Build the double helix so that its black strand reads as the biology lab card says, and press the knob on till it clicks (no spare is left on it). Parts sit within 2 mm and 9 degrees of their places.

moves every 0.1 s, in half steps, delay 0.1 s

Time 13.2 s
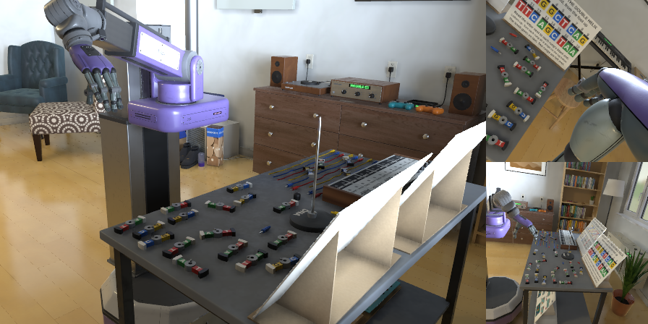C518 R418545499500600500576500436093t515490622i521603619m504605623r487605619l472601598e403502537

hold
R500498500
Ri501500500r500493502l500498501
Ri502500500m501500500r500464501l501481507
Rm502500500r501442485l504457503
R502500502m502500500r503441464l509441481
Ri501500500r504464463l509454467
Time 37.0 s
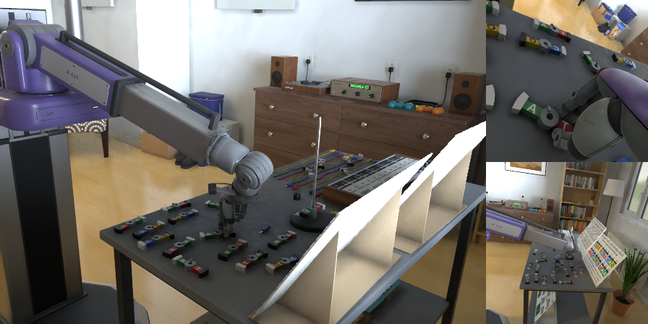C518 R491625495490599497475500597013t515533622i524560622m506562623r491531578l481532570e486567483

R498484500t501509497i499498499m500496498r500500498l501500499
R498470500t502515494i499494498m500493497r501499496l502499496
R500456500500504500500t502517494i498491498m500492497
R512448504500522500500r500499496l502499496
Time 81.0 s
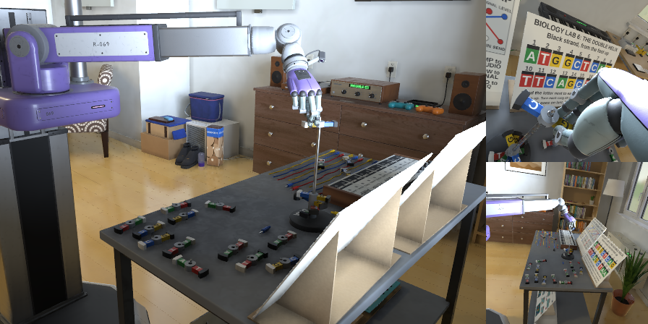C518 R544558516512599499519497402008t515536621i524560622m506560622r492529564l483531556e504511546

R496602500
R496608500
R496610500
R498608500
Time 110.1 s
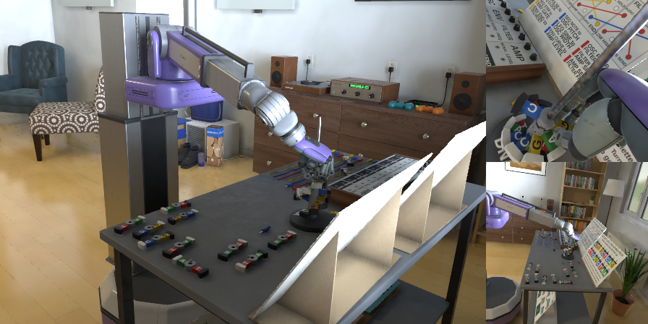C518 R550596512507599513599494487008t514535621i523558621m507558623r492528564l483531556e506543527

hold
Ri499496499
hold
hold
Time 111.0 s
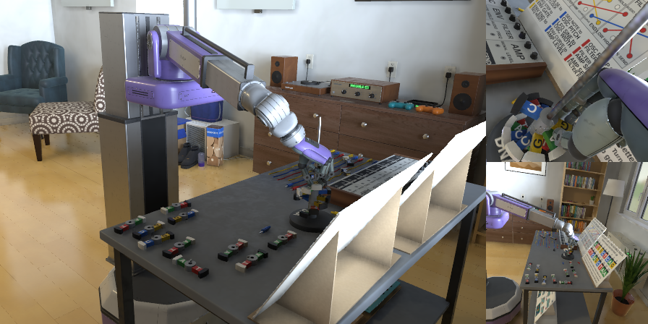C518 R550596512507599513599494487011t514533622i524560622m507560623r492528564l482531556e506544527

R500496502t500499500
R500488500t500495500i500506501m500505500r500500501l500500501
R500480498t501492500i500509501m500509500r500500505l500500506
R498472490t501494500i500507500r499501509l500500510
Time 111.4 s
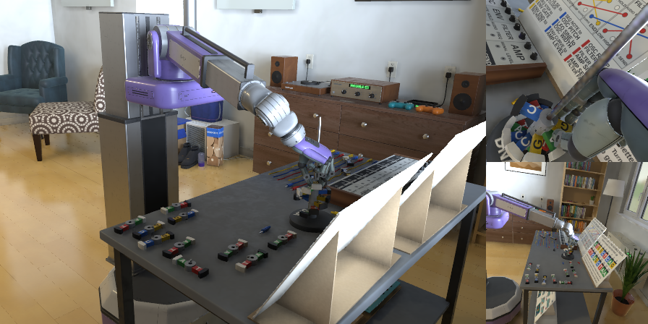C518 R550595512507599513599494487016t514531622i524562623m507562623r492528564l483531556e506543527

R496470478500502500500r499501506l500501510
R482476454500514502500r499501504l499501505
R466494434500530502500i500501500r500501503l499501504
R444524424498542504500r500501503
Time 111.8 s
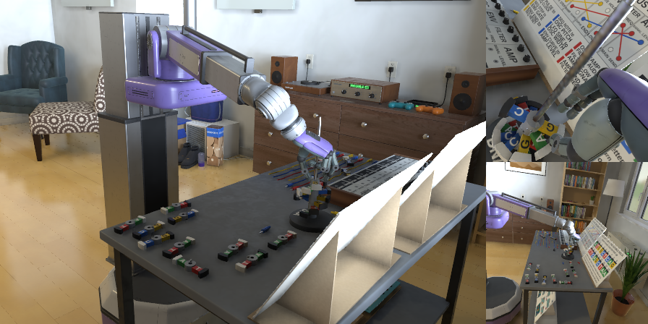C518 R549591507507599513599495484029t515525622i524569623m507570623r492529573l482532566e506539523

R428554426498546504500r500501503
R420578436498546506500l501501502
R420588446498542506500r500501502l501500503
R428586458498536504500l500500501
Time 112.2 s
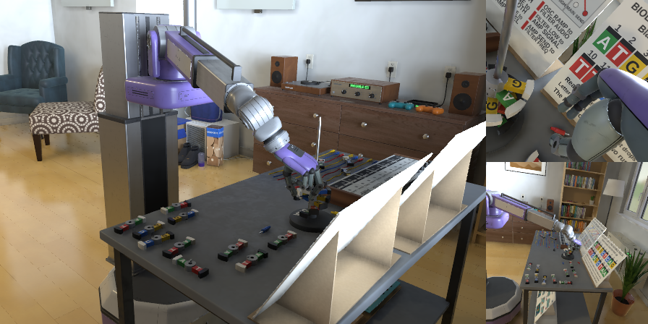C518 R537599493508599511590497456029t515525622i524570623m507570623r492531577l482532569e496546519

R438578468498532504500l500500501
R454560476498524504500
R470540486498516504500
R484520494500510502500
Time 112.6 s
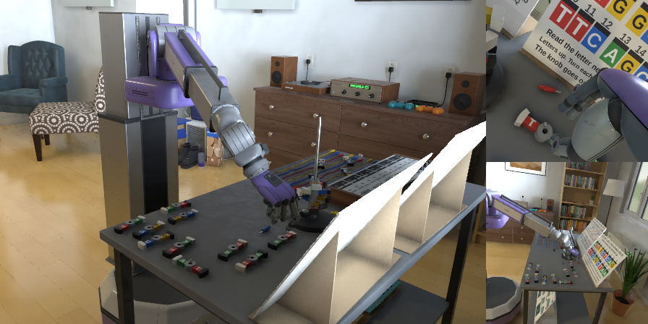C518 R525614485508599509579499438029t515525622i524570623m507570623r492531578l482532570e488558518

R492506498
hold
hold
hold
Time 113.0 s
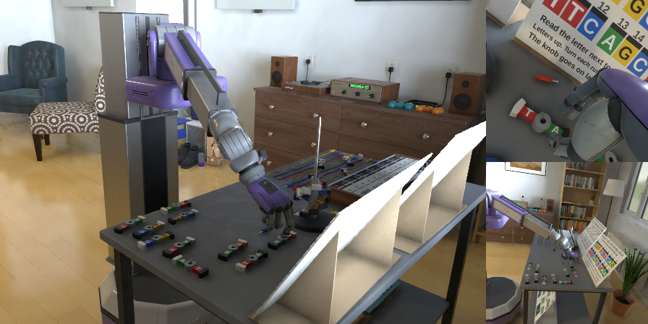C518 R523617484507599509576500435029t515525622i524570623m507570623r492531579l482532570e487560518

R500520502498502500500t500504500i500496500m500495500
R500540502t500505500i500494500m500493499
R500540502500502500500t500505500i500494500m500493500
R498526502t500505500i500494499m500494500
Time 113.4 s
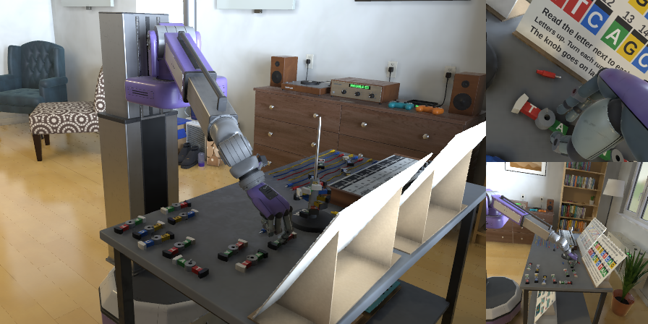C518 R523622484507599508575500434021t515529622i524565623m507564623r492531579l482532570e488564518

R498510500t500505500i500494499m500495500
Rt500505500m500494500
Rt500500499m500494500
R500500502t500500499i500503500m500494499
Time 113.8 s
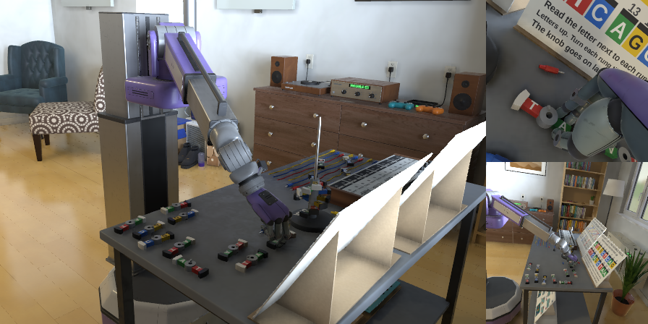C518 R523624484507599508575500434011t515533623i524560622m507558624r492531579l482532570e488567518

Rt501506498i500498499m499497498r500500499
Rt501515496i499494499m499496498r500499496l501500498
Rt502520493i498491498m499493496l501499496
Rt502520493i498491498m499492496r500499496l502499496
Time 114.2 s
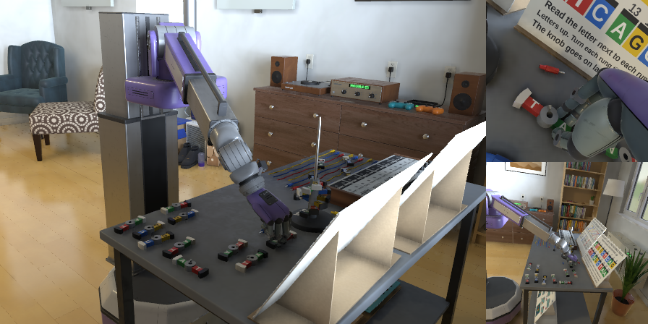C518 R523625484507599508575500434009t515534622i524560622m506557623r492531577l482532569e488567518

Rm499491496r500499496l502499496
Rr500499496l501500496
Rr500499496l501499496
Rt501518492r500499496l501499496
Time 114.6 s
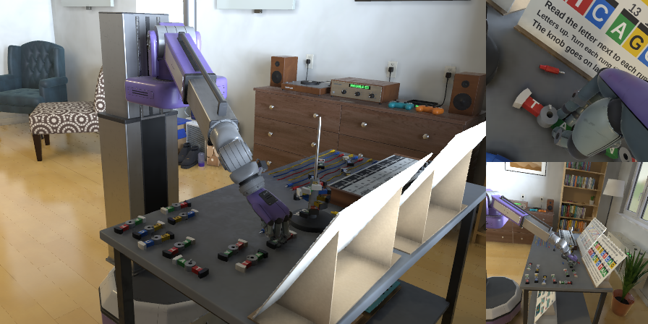C518 R523625484507599508575500434008t515534622i523558622m506557623r492530572l483531563e488567518

Rm500491495r500499496l501500496
R498496500r500499496
R498490500t501518493r500499496
R498478500r500500496l500500498
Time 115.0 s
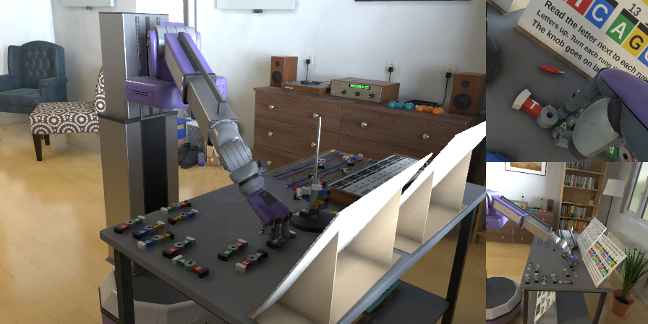C518 R523624484507599508575500434008t515535622i523558622m506557623r492528568l484531558e488567518

R500462502
R500446506500510500500
R504434516500528500500t502518493r500500497
R506422526500546498500
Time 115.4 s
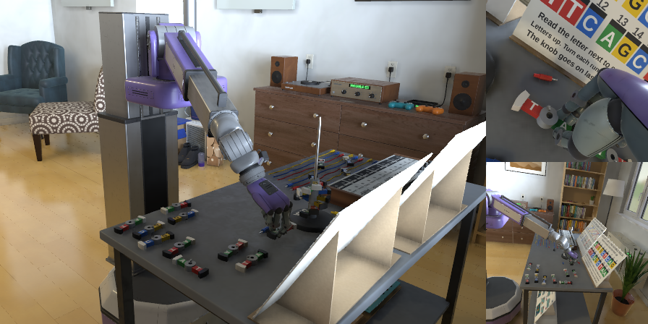C518 R523617485507599508572500431008t514534622i523558622m507557623r492528565l483531556e488561519

R510410534498556498500
R510402540498560500500
R512398542498562500500
R514394544498564500500
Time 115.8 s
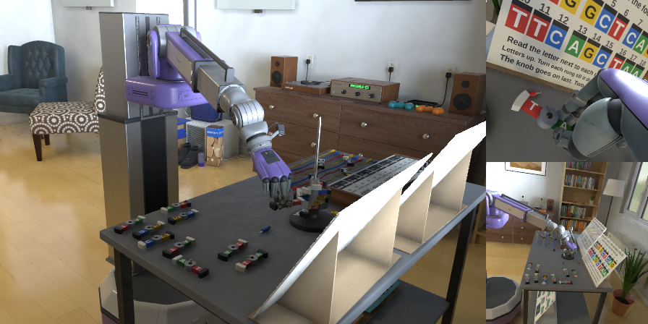C518 R525599491510599504542499409008t514534622i523558622m507557623r492528564l483531556e493547533

R514396546498562500500
R514396548500562500500
R516396548500560500500
R518396550500560500500
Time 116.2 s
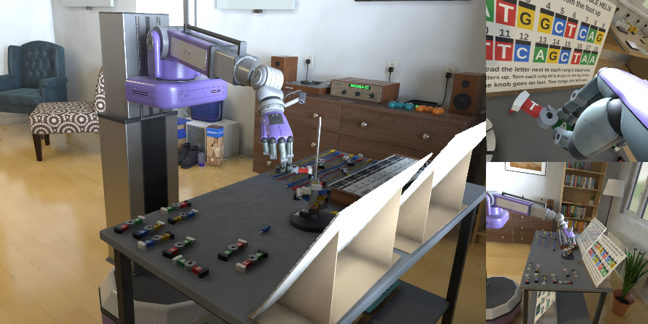C518 R527579500512599499501499400008t514534622i523558622m507557623r492528564l483531556e502530548

R520400550498560500500
R524402552498562502500
R528406552500564502500
R534414550500564502500
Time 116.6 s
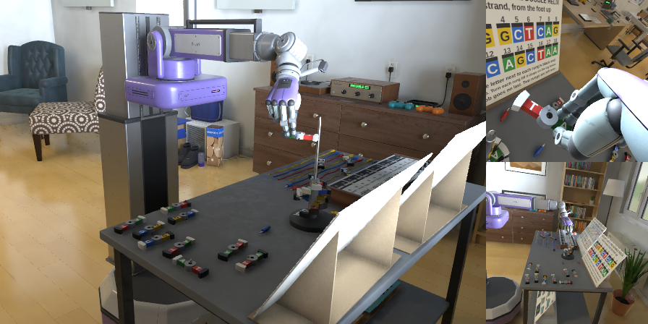C518 R531560510510599492461497408008t514534622i523558622m507557623r492528564l483531556e515514558

R542424548500566500500
R548442546502564502500
R552460540502558502500
R548478530502548502500
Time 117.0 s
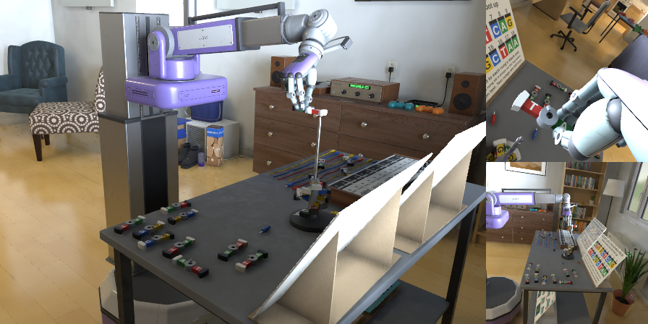C518 R539546519506599488426497433008t514534622i523558622m507557623r492528564l483531556e533502563

R540492520502534502500
R524498512502520502500
R510500506
hold
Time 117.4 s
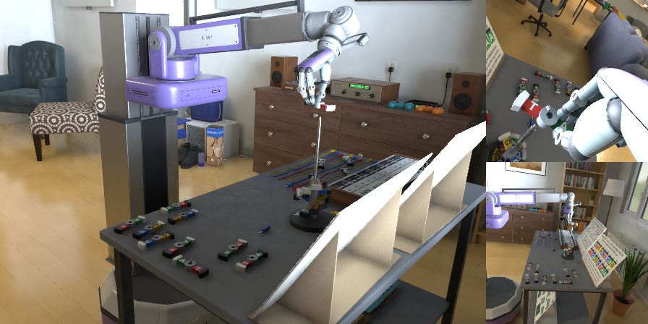C518 R546545522503599487413496450008t514534622i523558622m507557623r492528564l483531556e547499562

hold
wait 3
R498500498
R498500498500500498500
hold
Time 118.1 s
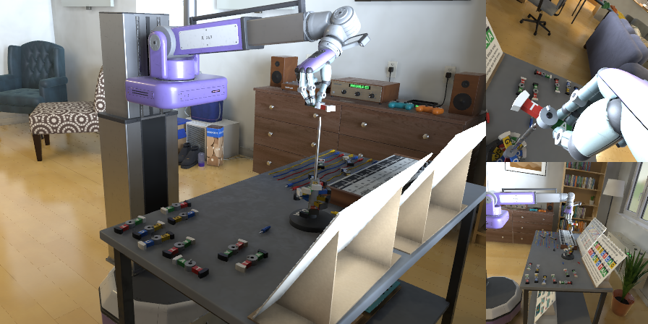C518 R546545522503599487413496450008t514534622i523558622m507557623r492528564l483531556e547500561

hold
R498502498
R500510494502500498500
R500520494
R498526498
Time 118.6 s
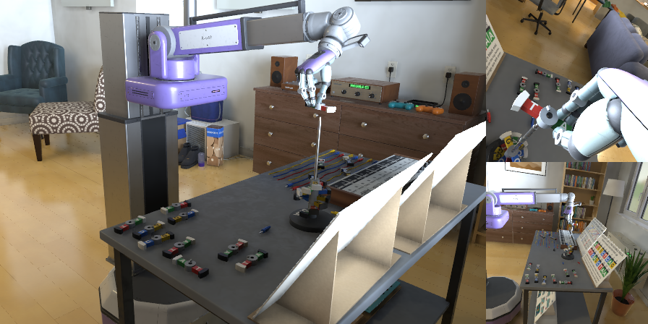C518 R546546522504599488413497450008t514534622i523558622m507557623r492528564l483531556e547500561

R498528500
R498526502
R498520500
R498512500
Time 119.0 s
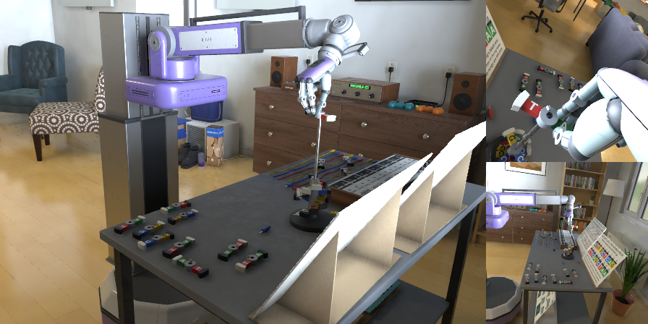C518 R547551522504599488413498450008t514534622i523558622m507557623r492528564l483531556e547505560

R498504500
R498502500
hold
R498502498
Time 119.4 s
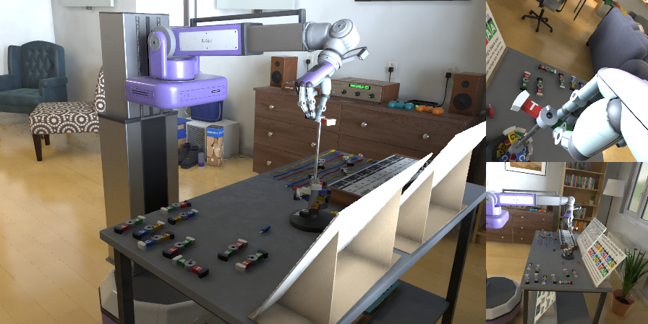C518 R547553522504599488413498450008t514534622i523558622m507557623r492528564l483531556e547507560

hold
R496504500
hold
hold
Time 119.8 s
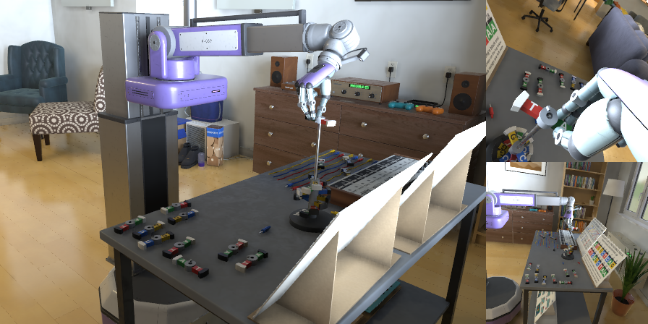C518 R547554521504599488413498450008t514534622i523558622m507557623r492528564l483531556e547507560

R498498500t503517494m499490496
hold
hold
R498520500
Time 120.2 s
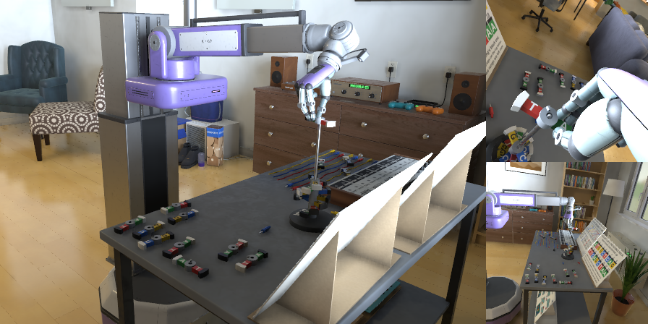C518 R547554521504599488413498450008t514534622i523557622m507557623r492528564l483531556e547507560

R498544500
R498574500
R498590500
R498606502
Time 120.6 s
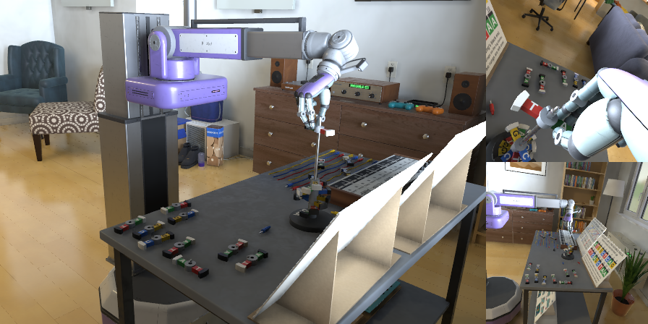C518 R547562521504599488413498450008t514534622i523557622m506557623r492528564l483531556e547514560

R498608502
R498598500
R498580500
R496558500
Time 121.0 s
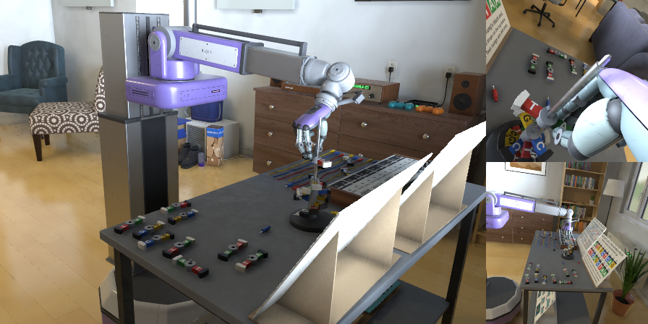C518 R547583521504599488413497450008t515534622i523557622m506557623r492528564l483531556e548532560

R496538500
R498520500
R498510500
R498504500
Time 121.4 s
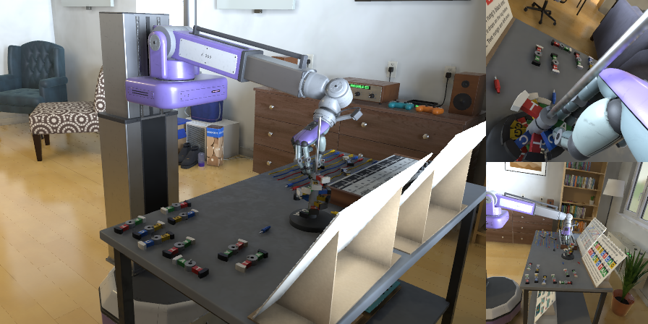C518 R547592521504599488413498450008t515534622i523557622m506557623r492528564l483531556e548539560

hold
hold
Rt501509497i500497499m499495498r500500499
R498498500t499500500i500499500m499500500r500500501
Rt500499500i500501500m500501500r499500500
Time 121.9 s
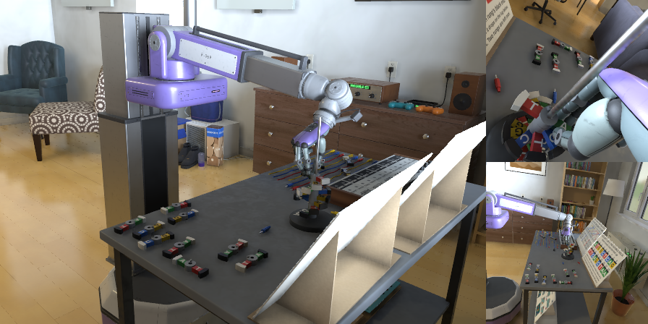C518 R547593521504599488413498450008t515534622i523557622m506557623r492528564l483531556e548540560

Rr500500499
Rt501500499i500501500m501501499r500500499
R498496502t500499500i500502501m500501500
R498488502t500495500i500506501m500505500r500500501l500500501
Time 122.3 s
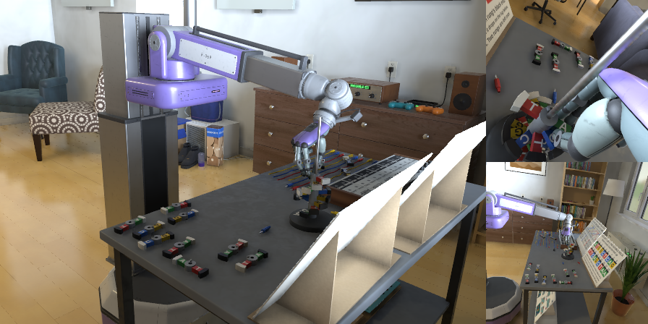C518 R547593521504599488413498450012t514532622i523559622m507559623r492528565l483531556e548540560

R496480504t500493500i500512501m500512500r499501505l500500506
R490472508t501494500i500509501l500499507
R482466512500502500500t501498500i501504500m500505500r499503507l499501509
R458462506500514500500r500502505l500501505
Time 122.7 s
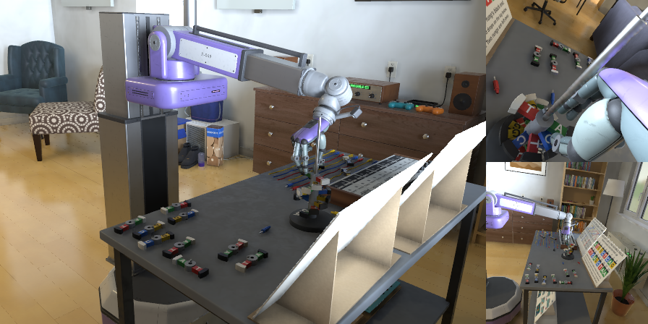C518 R546590522504599488413498450028t515526622i523569624m507569623r492529569l483530561e547537561

R432462494500528500500r500502504l500501503
R406468478500542500500r500501503l500501502
R394476466502550500500l500501502
R388490458502552500500r500500502l500501505
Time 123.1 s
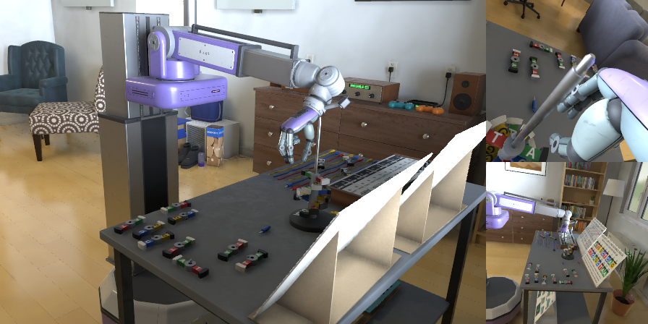C518 R535583521502599488406498465029t515526622i524569623m507570623r492531576l482531566e539531557

R386506451502550500500
R386522449500548500500l500501502
R386534449500548500500l500501501
R390542452500546500500
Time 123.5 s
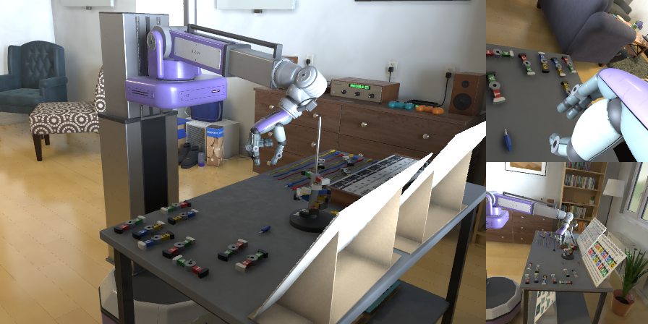C518 R513584512499599489400499498029t515526622i524569623m507570623r492532578l482532570e525532542

R392548454500542500500l500500501
R390554458500540500500
R392556460500540500500
R394560462500540500500
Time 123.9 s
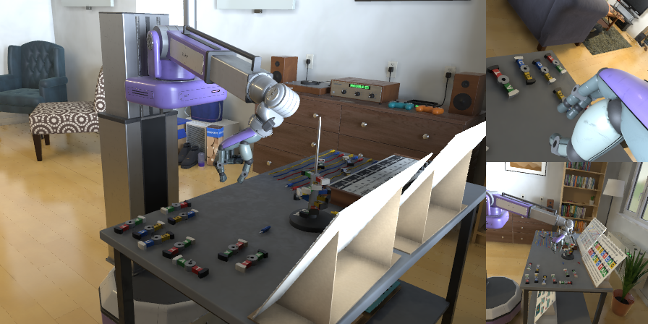C518 R492593503497599489404500528029t515526622i524569623m507570623r492532578l482532570e509540526

R394562464500540500500
R394564466500540500500
R394564468500538500500
R406558470500536500500
